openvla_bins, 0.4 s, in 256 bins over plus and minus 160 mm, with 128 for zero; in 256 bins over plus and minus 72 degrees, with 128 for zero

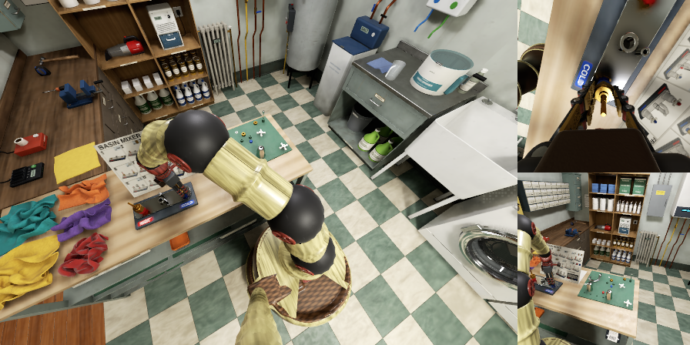R -387 88 853, 0 51 86, -81 -50 30, 35. Base. Camera 860, 1 -50 -87

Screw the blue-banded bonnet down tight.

128 128 128 127 173 205 50 128 128 128
